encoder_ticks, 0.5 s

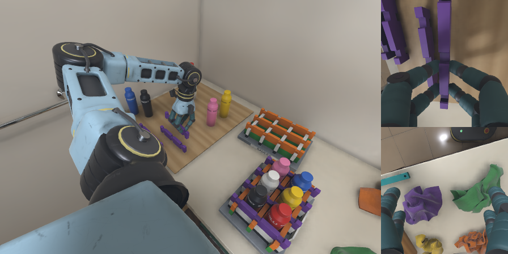R joints -8 126 23 119 -53 83 127, 378 -284 1163, 0 0 -100, 0 100 0, 112, tips 19 -66 131, 19 66 131, -19 66 131, -19 -66 131. L joints 52 105 -71 104 -83 82 9, 289 531 957, -19 -3 -98, 97 16 -19, 5, tips 19 10 130, 19 -10 131, -19 -10 131, -19 11 131. Torso joints 750. Base. Head 62 45. Camera 90 73 1453, 33 62 -71, 88 -47 0
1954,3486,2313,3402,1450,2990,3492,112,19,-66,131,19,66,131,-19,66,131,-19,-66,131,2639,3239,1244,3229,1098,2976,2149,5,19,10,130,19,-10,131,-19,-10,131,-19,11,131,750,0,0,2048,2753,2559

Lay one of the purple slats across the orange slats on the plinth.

1954,3486,2313,3401,1450,2990,3492,112,19,-66,131,19,66,131,-19,66,131,-19,-66,131,2666,3102,1365,3365,1034,3102,2173,0,19,-18,111,19,31,96,-19,31,97,-19,-31,96,750,0,0,2048,2752,2559
